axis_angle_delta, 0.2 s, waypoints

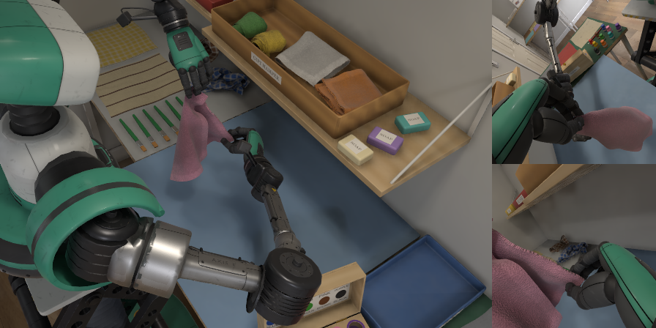R 422 81 222, -32 86 -40, 90 41 14, 0, tips 15 43 122, 21 58 125, 4 56 124, -13 53 121, -27 55 109. L 357 129 385, 9 -6 -99, 18 98 -4, 0, tips 19 -44 122, 21 -59 126, 4 -55 124, -12 -52 121, -28 -55 109. Base. Camera -26 -653 1092, 38 55 -75, 83 -56 1

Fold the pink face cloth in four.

right position: -0.4 -1.3 0.4; rotation: -0.36 -0.65 -0.67 6.7; thumb: 0.1 1.0 -0.4; index: 0.0 -0.8 -0.3; middle: 0.0 -0.2 -0.1; ring: 0.0 0.0 0.0; little: 0.0 0.1 0.0
left position: -1.1 0.3 -0.7; rotation: -0.26 -0.55 -0.80 5.0; thumb: -0.2 -1.0 -0.4; index: -0.1 0.9 -0.4; middle: 0.0 0.3 -0.2; ring: 0.0 0.0 0.0
base: 0.0 0.0 0.0
